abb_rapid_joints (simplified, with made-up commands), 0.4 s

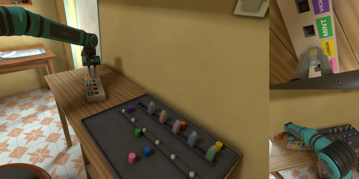R joints -20 13 97 0 69 -46, 728 247 832, 0 0 -100, -92 40 0, 21. Camera 289 -605 1278, 60 61 -51, 73 -68 5
MoveAbsJ [-20.3,13.1,97.4,-0.1,69.3,-45.9], v10, fine, tool0;
g_MoveTo 21.2;

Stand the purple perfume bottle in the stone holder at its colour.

MoveAbsJ [-20.4,13.0,97.1,-0.2,69.8,-45.5], v10, fine, tool0;
g_MoveTo 34.2;
